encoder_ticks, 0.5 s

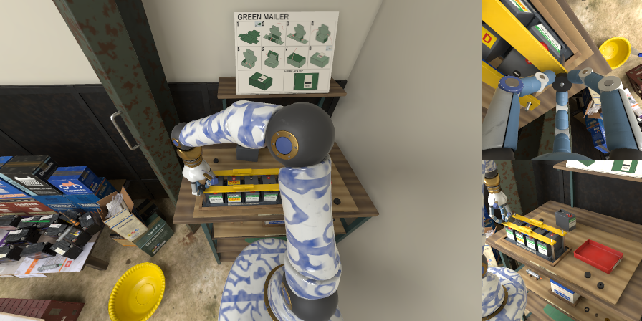R joints -12 24 36 103 -17 59 -54, 394 283 988, 0 -1 -100, -31 95 -1, 21, tips 0 -18 146, 16 8 145, -16 10 146. Torso joints 526. Base. Camera 18 148 1549, 67 -2 -74, -4 -100 0
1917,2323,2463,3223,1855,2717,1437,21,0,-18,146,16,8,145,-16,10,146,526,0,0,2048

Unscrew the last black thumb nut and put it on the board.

2039,2375,2633,3223,1756,2740,730,6,0,-6,140,0,2,137,-1,0,138,526,0,0,2048
